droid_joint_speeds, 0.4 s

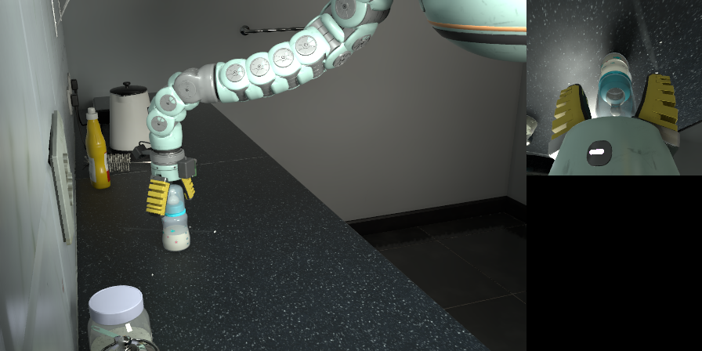R joints 16 14 -23 8 -33 -28 21, 633 136 100, 0 -1 -100, 0 -100 1, 72. Torso joints 829. Camera -65 1035 552, 44 -83 -33, -89 -46 -3

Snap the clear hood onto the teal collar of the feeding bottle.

[-0.06, 0.07, 0.09, -0.13, 0.19, 0.12, 0.16, 0.18, 0.001]
